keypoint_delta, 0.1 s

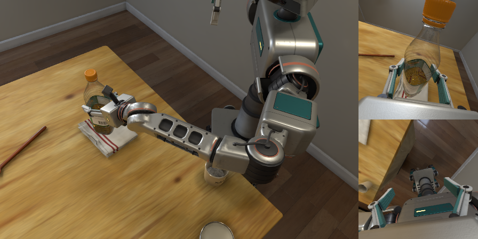R 160 519 938, 0 100 0, 9 0 100, 144. L -246 704 636, -67 44 60, 66 0 75, 78. Camera 877, 4 78 63, 100 -6 0

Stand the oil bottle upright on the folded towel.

R501500500499499495500499504 L496524503494499496502499504
